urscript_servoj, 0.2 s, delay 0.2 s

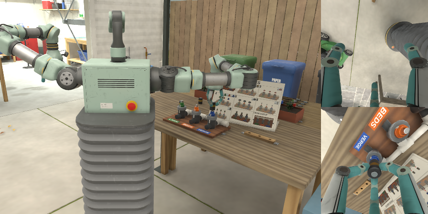R joints 113 90 -107 114 -127 117 -161, 336 -499 166, 0 0 -100, 82 -57 0, 25, tips 0 -21 145, 18 10 145, -17 10 145. L joints -10 116 26 120 -95 107 -86, 334 385 313, 0 0 -100, 0 -100 0, 142, tips 0 82 147, 71 -41 147, -71 -41 147. Torso joints 401. Base. Camera -1133 -149 644, 95 -3 -32, -3 -100 2
servoj([1.9679, 1.5767, -1.8688, 1.9850, -2.2153, 2.0423, -2.8054]) # right
rq_move(210) # right
set_thumb([0.000, -0.021, 0.145]) # right
set_index([0.018, 0.010, 0.145]) # right
set_middle([-0.017, 0.010, 0.145]) # right
servoj([-0.1705, 2.0307, 0.4487, 2.1021, -1.6521, 1.8762, -1.5002]) # left
rq_move(0) # left
set_thumb([0.000, 0.082, 0.147]) # left
set_index([0.071, -0.041, 0.147]) # left
set_middle([-0.071, -0.041, 0.147]) # left
set_torso([0.401])
set_base([0.000, 0.000, 0.0000])

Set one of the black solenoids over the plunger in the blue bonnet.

servoj([1.9448, 1.5815, -1.8830, 1.9876, -2.2048, 1.9912, -2.7805]) # right
rq_move(236) # right
set_thumb([0.000, -0.002, 0.135]) # right
set_index([-0.007, -0.005, 0.128]) # right
set_middle([0.008, -0.004, 0.129]) # right
